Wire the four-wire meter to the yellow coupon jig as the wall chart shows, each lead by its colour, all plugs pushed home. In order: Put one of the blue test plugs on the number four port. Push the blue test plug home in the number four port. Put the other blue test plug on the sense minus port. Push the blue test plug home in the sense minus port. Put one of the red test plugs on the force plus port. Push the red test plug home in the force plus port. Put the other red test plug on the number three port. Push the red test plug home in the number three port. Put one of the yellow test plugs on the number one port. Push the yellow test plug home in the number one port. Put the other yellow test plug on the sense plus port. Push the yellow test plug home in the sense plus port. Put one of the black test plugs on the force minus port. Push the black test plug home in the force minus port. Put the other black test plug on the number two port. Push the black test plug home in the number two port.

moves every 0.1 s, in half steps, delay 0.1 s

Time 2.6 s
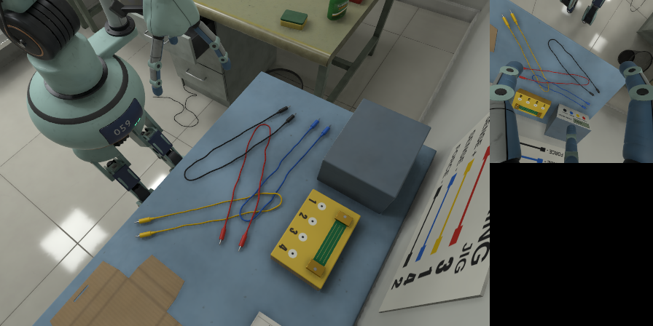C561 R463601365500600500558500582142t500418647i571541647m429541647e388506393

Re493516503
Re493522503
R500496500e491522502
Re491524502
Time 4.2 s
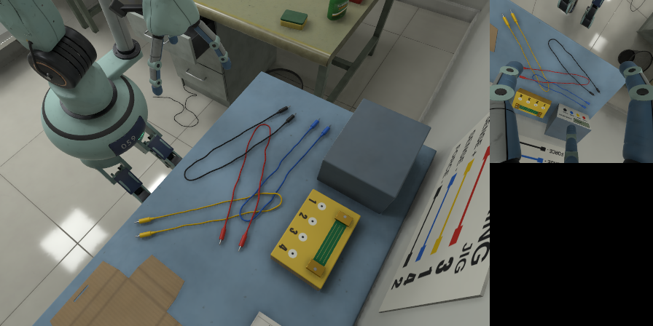C561 R462601365500600500558500582142t500418647i571541647m429541647e382532395

Re498538498
Re500538498
Re501540496
Re501542496
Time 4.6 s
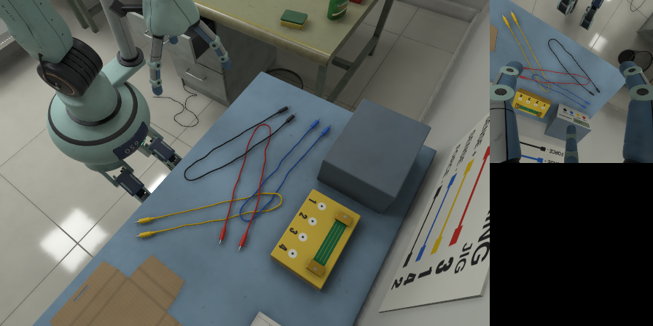C561 R462601365500600500558500582142t500418647i571541647m429541647e381540394

Re503544495
Re503544495
Re506542493
Re506544493
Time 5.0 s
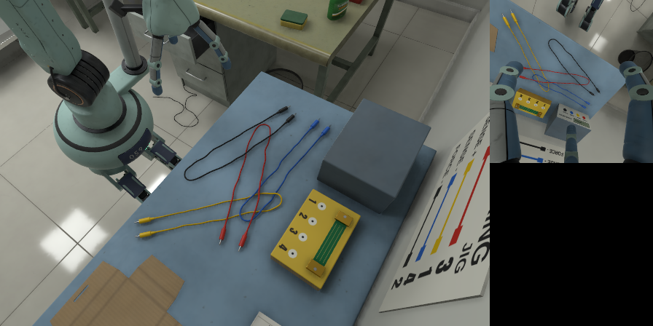C561 R462601365500600500558500582142t500418647i571541647m429541647e381550393

Re508546492
Re508546492
Re508540492
Re508530493
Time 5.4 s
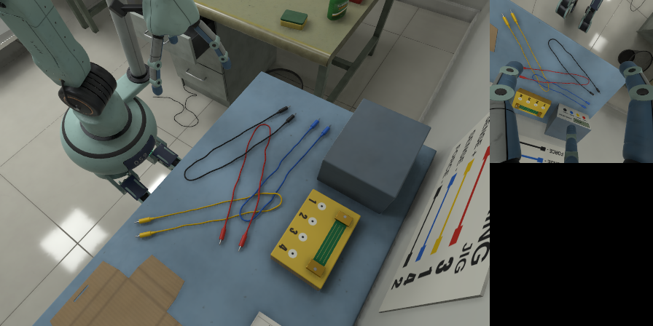C561 R462601365500600500558500582142t500418647i571541647m429541647e383560391

R502502500e508524493
Re507522495
R500504498
Re505514497
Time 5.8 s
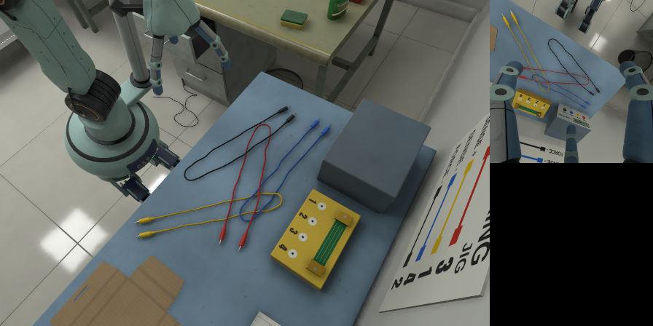C561 R463601365500600500558500582142t500418647i571541647m429541647e384566390

hold
hold
hold
hold
R510502502502506498500t500503500i497498500m503498500
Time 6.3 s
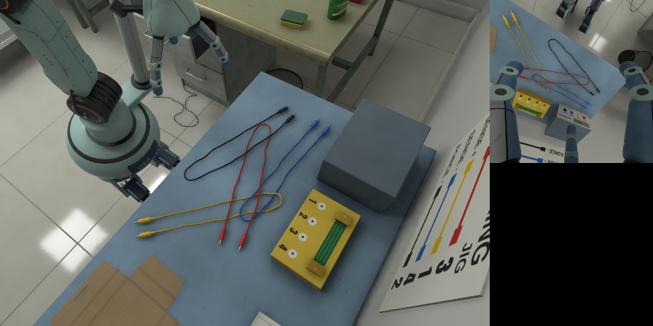C561 R462601365500600500558500582142t500418647i571541647m429541647e385567390

R522506503502516498500t500512500i490494500m510494500
R538524506505534497500i490494500m510494500
R547544509510548494500t500510499i491495499m509495499
R549550509512556494500t500507500i491495500m509495500
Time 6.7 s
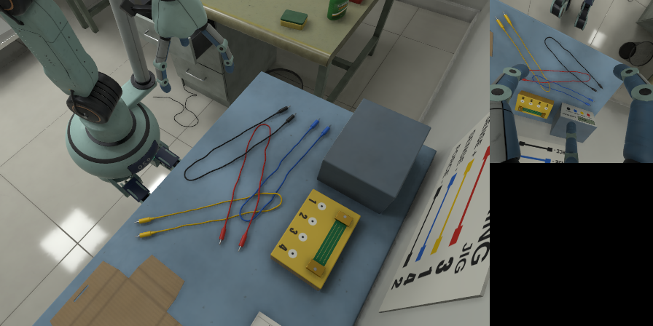C561 R467603366501600502568498573127t500428647i562536647m438536647e388568389

R547548509512560494500t500505500i490495500m510495500
R545546508513560495500t500505500i490494500m510494500
R541544507515560497500t500506500i490494500m510494500
R539540507515560497500t500508500i490494500m510494500
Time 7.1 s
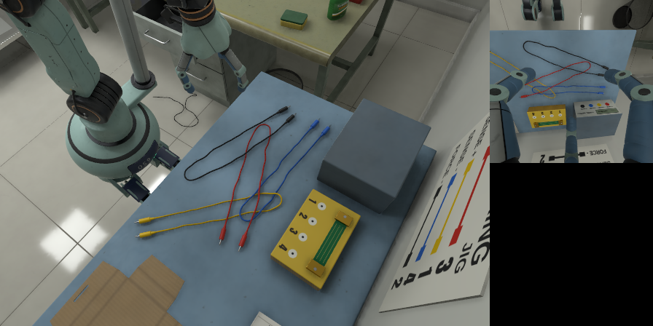C561 R478614368507599509593490536105t500436647i551529647m449529647e392568388

R539540507515560497500t500508500i490494500m510494500
R538538506516558500500t500509500i490494500m510494500
R538538506518558502500t500509500i490494500m510494500
R536536506518556502500t500509500i489494500m511494500
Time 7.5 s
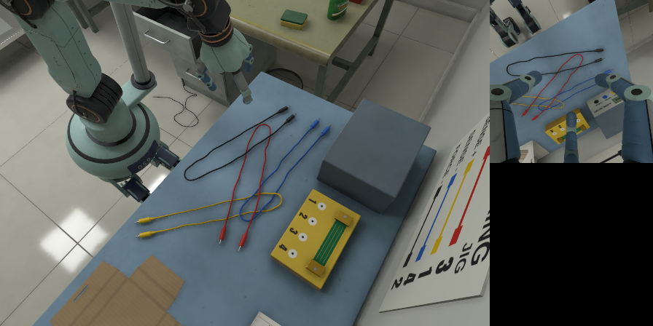C561 R487623369514598516599488489080t500446647i539522647m461522647e397569386

R536536506520558502500t500511500i489494500m511494500
R536536506522558503500t500512500i489494500m511494500
R538536506521556505500t500512500i489494500m511494500
R538536506521556507500t500512500i489494500m511494500
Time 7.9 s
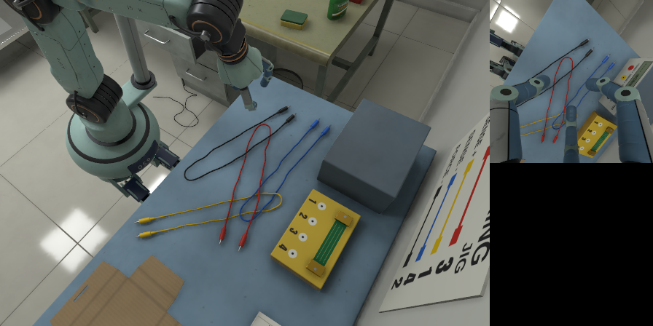C561 R495631371520595523584495447052t500459647i527515647m474515647e401571385

R538534506523556507500t500513500i495497500m505497500
R538536506525556508500t500513500i495497500m505497500
R538536504525556510500t500513500i496498500m504498500
R538536504525554510500t500507497i488493495m512493495
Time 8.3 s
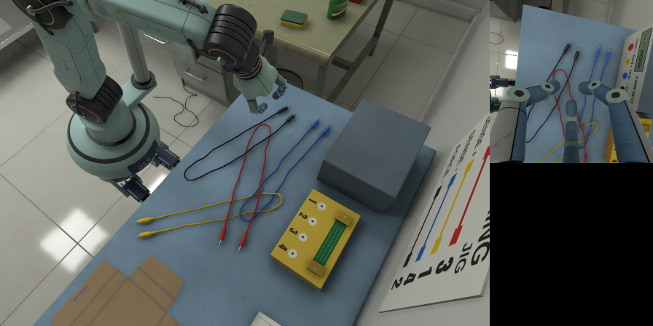C561 R504639372526592530554512417027t500475647i518510647m482510647e407573383

R539536507526554510500t500504499i498499499m502499499
R539538507526554512500t500501500
R542540505528552512500i504502502m496502502
R544540504530552513500t500501501
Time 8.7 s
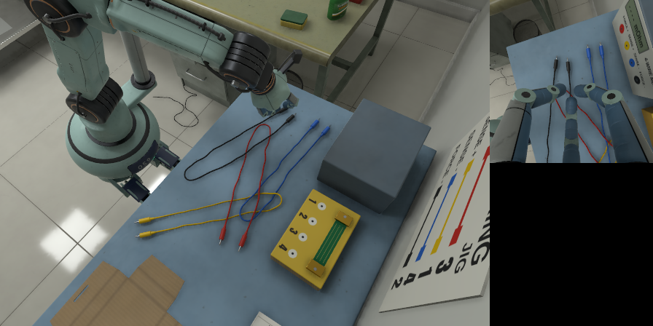C561 R513647374531588536514533407014t500483646i512507645m488507645e414576381

R544542504529552515500
R546546504529550515500
R548548507529548515500
R542554505528544514500
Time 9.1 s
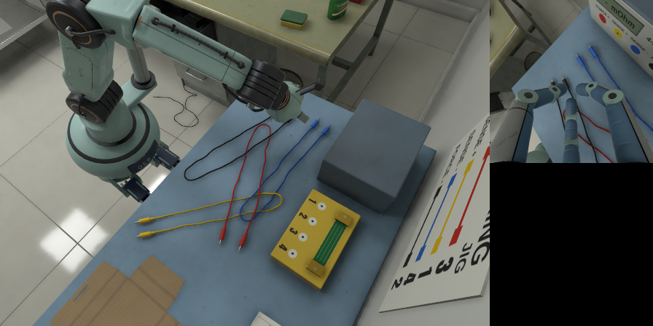C561 R523656375537583542474552419016t500484647i514508647m486508647e422581377

R530554503524536513500
R516544500517524508500
R504530499507512504500
R498516500
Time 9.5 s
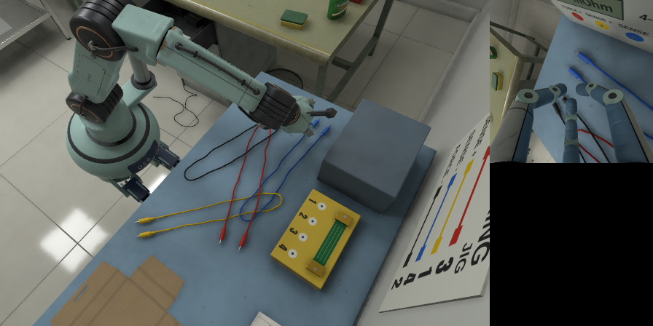C561 R530667375541579546449561440016t500484647i514508647m486508647e429586375

hold
hold
hold
Rt500522491i502501500m498501500
Rt500528482
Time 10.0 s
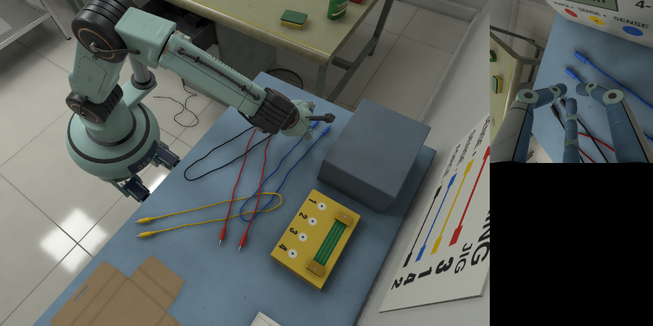C561 R530669375541579546448561441016t500484647i514508647m486508647e430586375

Rt500529477i502501500m498501500
Rt500524473
Rt500518477
hold
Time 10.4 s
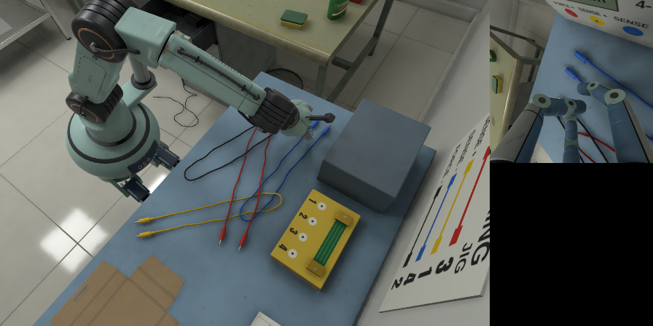C561 R530669375541579546448561441020t500518622i516509647m484509647e430586375

Rt500503488
Rt500500494
Rt500499496
Rt500499496
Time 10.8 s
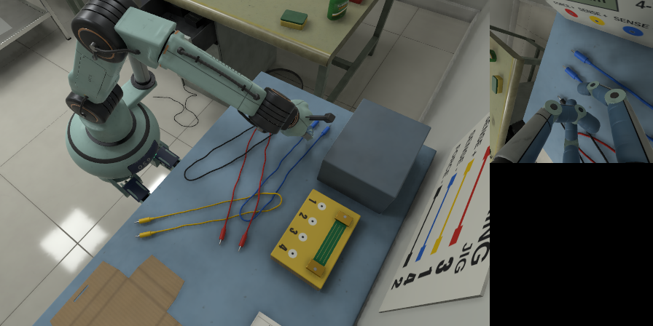C561 R530669375541579546448561441027t500528603i516509647m484509647e430586375

Rt500499496
hold
R502500502
R510508508
R518516512
R521520515502500500500t500501501
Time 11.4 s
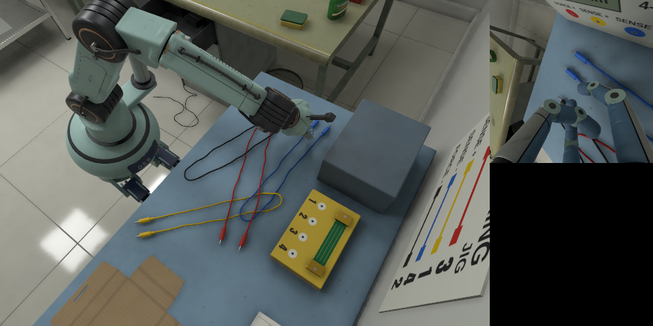C561 R531669376541579546448561441027t500527599i516509647m484509647e431587375

R521518517
R521518517t500501502
R521520515500498500500
R516524512t500500502
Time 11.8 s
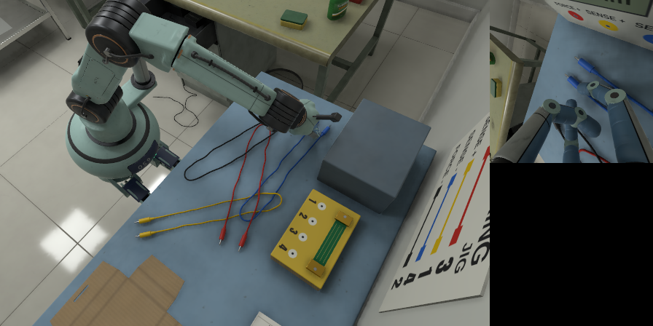C561 R536674380541579547448562441027t500528600i516509647m484509647e435590375

R508528510
R503518505
hold
R500500500
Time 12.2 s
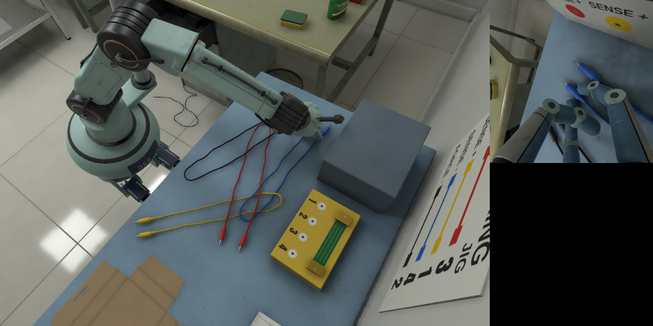C561 R538679382540579547448562441027t500528602i516509647m484509647e438593375

hold
hold
Ri491495500m508495500
Rm509495500
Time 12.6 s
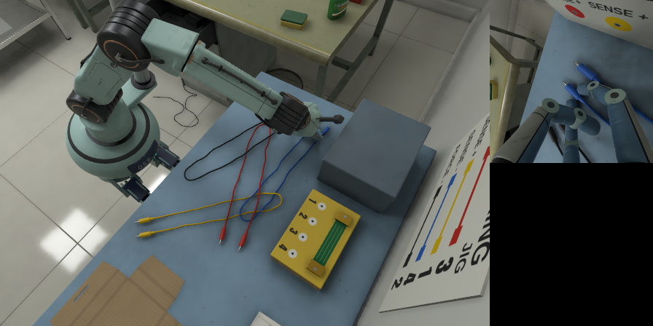C561 R538679382540579547448562441027t500528602i516509647m484509647e438593375

hold
Ri493496499m508496499
Ri490496497m511495497
Ri486495495m515495495
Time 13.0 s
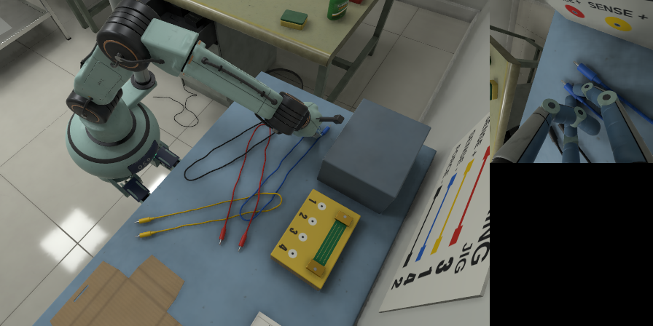C561 R538679382540579547448562441018t500528602i511504648m489505649e438592375

Rt500500499i483496492m517495492
Ri482498491m516498491
Ri482501491m514503493
hold
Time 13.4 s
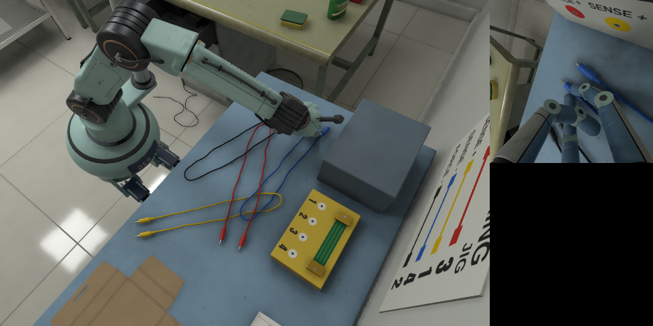C561 R538678382540579547448562441014t500528601i509502648m491502648e438592375

hold
hold
hold
Rt500500501i493498494m508498494
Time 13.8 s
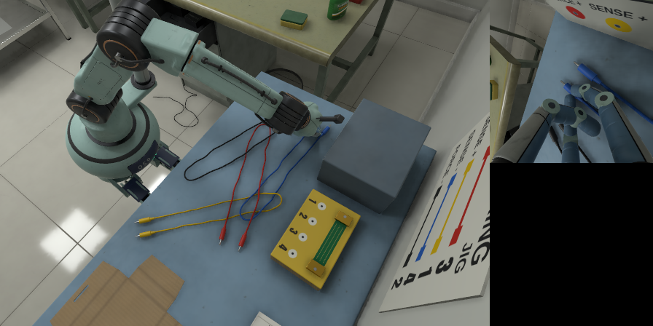C561 R538678382540579547448562441015t500528601i508503648m490503648e438592375

Ri491498494m511497493
Rt500500499
Rt500500498m510498495
Ri491499495
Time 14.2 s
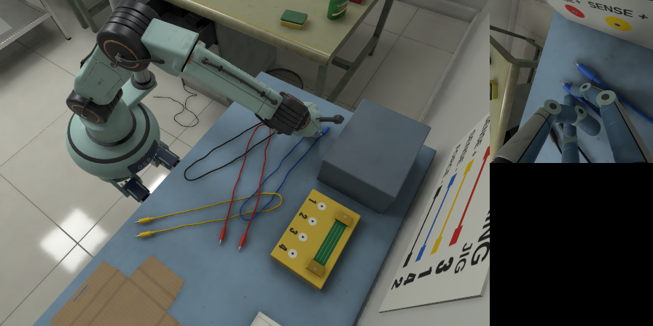C561 R538679382540579547448562441015t500528601i509502646m491502646e438593375

hold
Rt500500501
hold
hold
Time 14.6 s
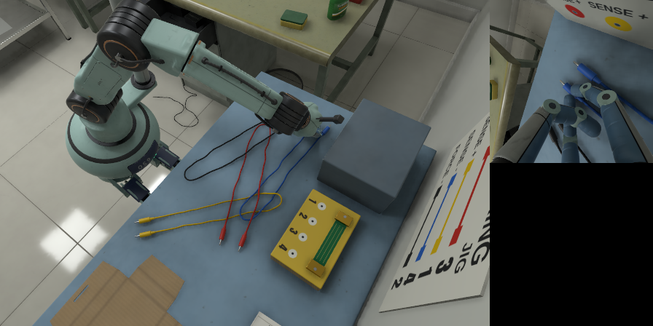C561 R538679382540579547448562441015t500528601i510502646m491502646e438593375

R500480500
R500454498498500500500
R498418489487498501500
R494392480474496505500
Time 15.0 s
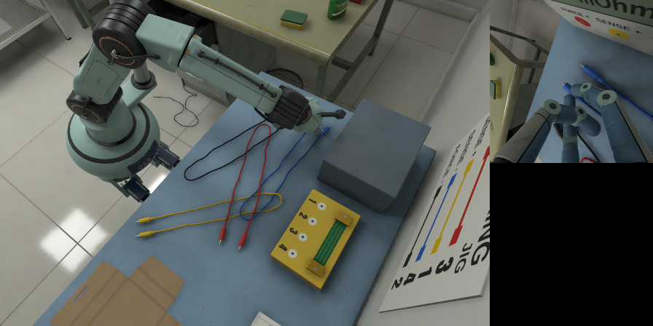C561 R538672381540580546448561440015t500528601i510502646m491502646e437591375

R491378467462492506500
R490376455453490510500
R487394431448490513500
R481420412446488514500
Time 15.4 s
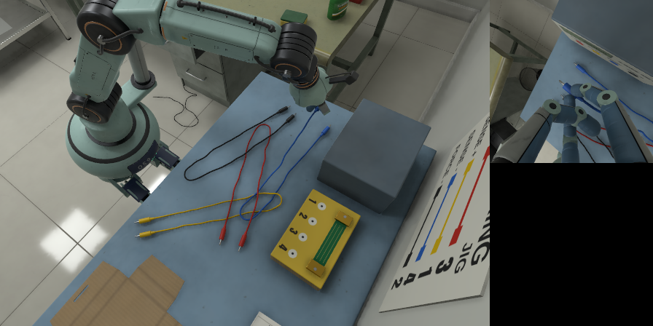C561 R536646372533592522450537422015t500528601i509502646m491502646e431586379

R475448390441486518500
R473480381438486519500
R474498377440486521500
R472504377439486523500
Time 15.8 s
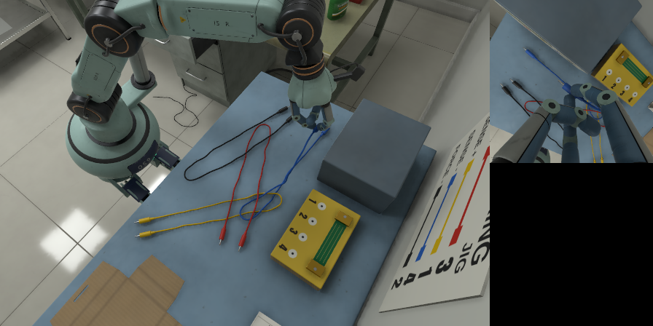C561 R530637347521596483456494410015t500528601i509502646m491502646e433587379

R471508373439486527500
R471510375441486528500
R471514375444488529500
R470520377446490529500
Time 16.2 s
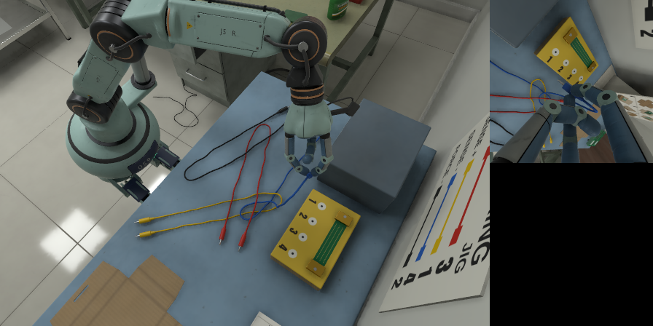C561 R522638318506583445471449419015t500528601i509502646m491502646e435589378

R473540381451492528500
R476562394456494525500
R482582424465494521500
R491588459474496517500
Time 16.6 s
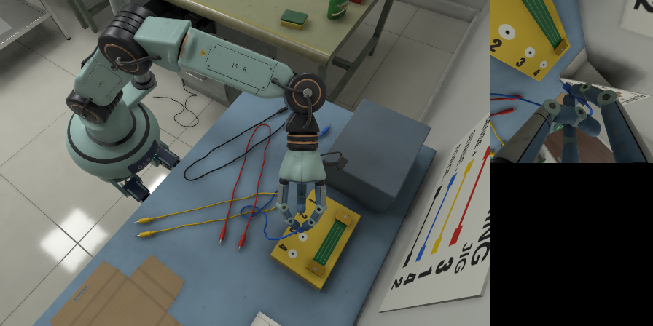C561 R516646293495560420488420441015t500528601i509502646m491501646e439594373

R495572485483498511500
R498546498
R498522500
R500510500
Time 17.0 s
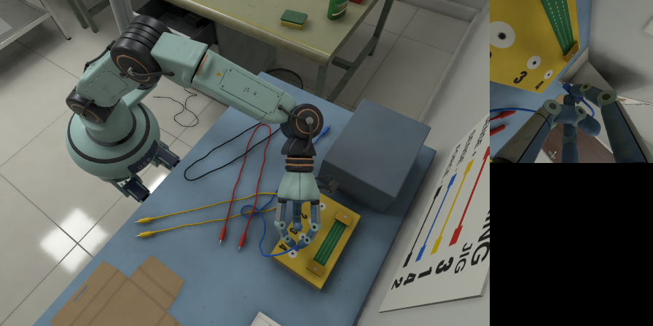C561 R515659289493552415494414449015t500528601i509502646m491501646e443598371

hold
hold
R498508500496500507500
R498514502493500515500
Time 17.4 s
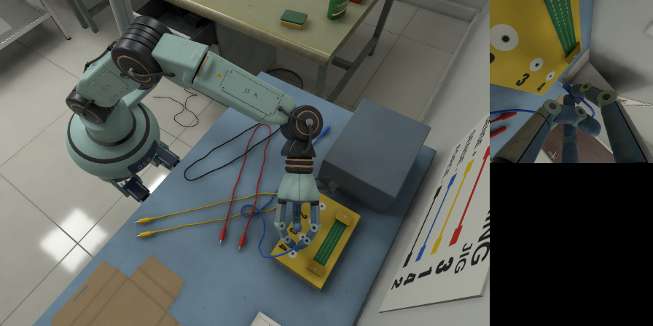C561 R515660289493551414494414449015t500528601i510502646m491501646e443599371

R501518504492500517500
R499516504493500515500
R500510502496500509500
R500502500
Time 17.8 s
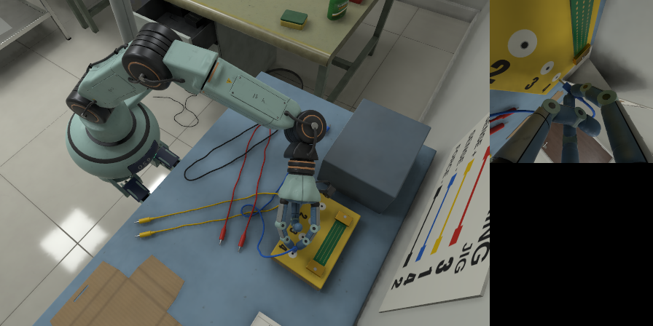C561 R515663290487546412504412454015t500528601i510502646m491501646e447603371

hold
hold
R499504496
R495508493
R495508495
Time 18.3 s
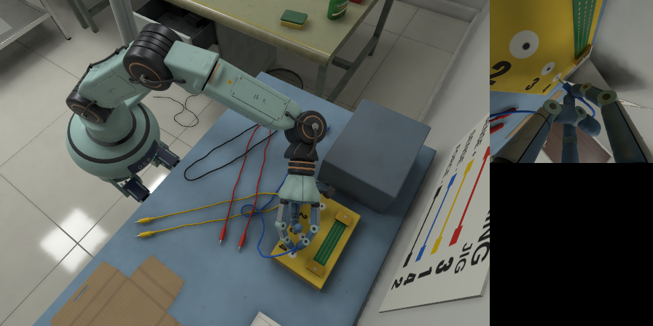C561 R515663290487545412505411454015t500528601i510502646m491501646e447603371

R497506497
R500506502
R501508504
R501510504
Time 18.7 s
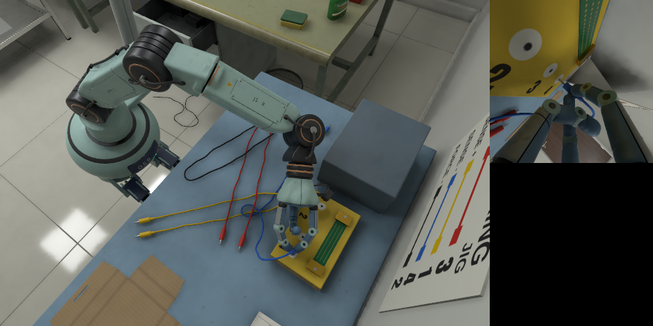C561 R514665289487545412505411454015t500528601i510503646m491501646e447603371

R502512502
R502510500
hold
hold
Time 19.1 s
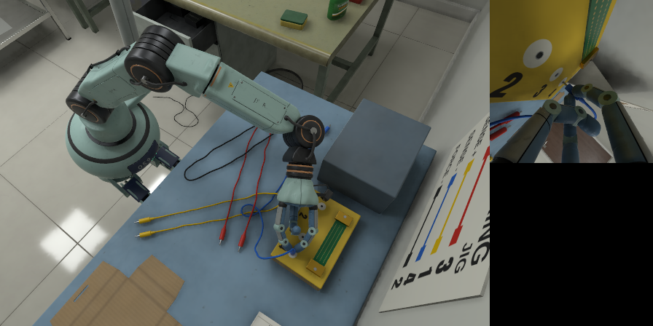C561 R514667289487545412505411454016t500528601i509505646m490502646e447604371

R500502500
Ri507504500m493504500
Ri508505499m492505499
Ri508505499m492505499
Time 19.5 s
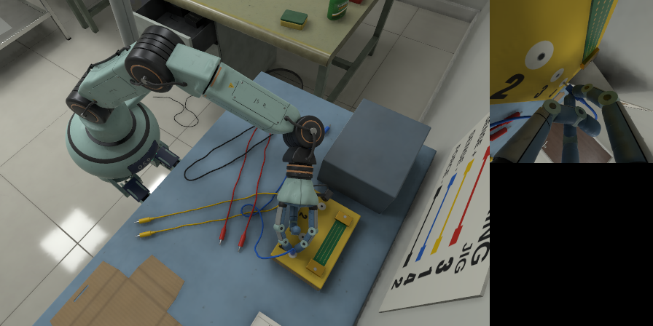C561 R514667290487545412505411454016t500528601i509505646m490503646e447604371

Rt500500501i506504500m493505500
Ri502501501m498503501
hold
Ri499499501m502501501
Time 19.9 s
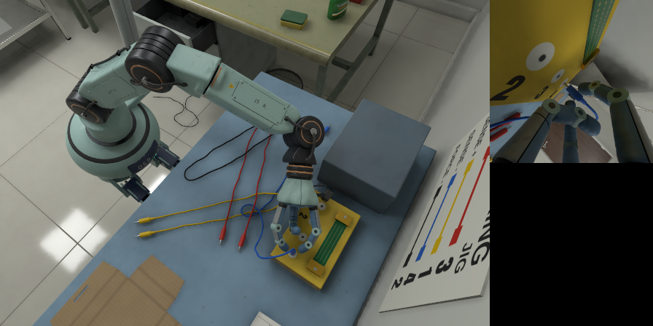C561 R514667289487545412505411454030t500528602i518510646m482509646e448604371

hold
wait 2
R498492498511494498500
R497484495520488494500
R495482493522486493500
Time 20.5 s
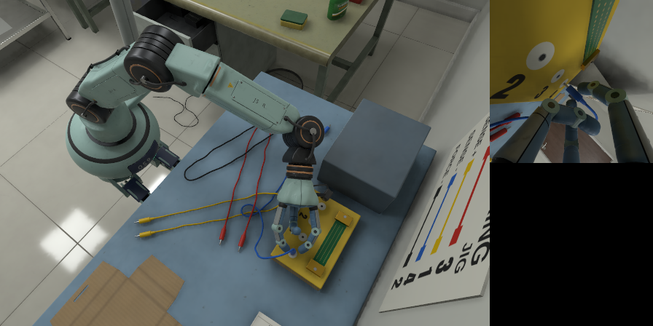C561 R514666289489548413505413451028t500528602i517509646m484510647e446603370

R496484491522486493500
R496482491523486491500
R495482493522488493500
R498488498513492495500
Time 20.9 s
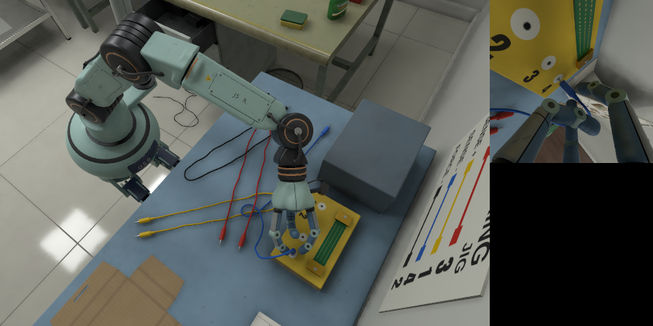C561 R514663288501562422506422438028t500528602i517509646m484510647e438595369

R500496498
hold
hold
Ri490495499m510494499
hold
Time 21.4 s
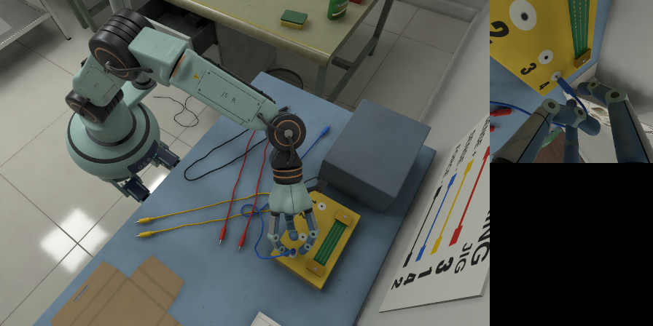C561 R514662287505567426506425434028t500528602i517509646m484510647e436593369

Ri490495499m509494499
Ri494497499m505497499
Ri491495497m508496497
Ri488494495m512494495
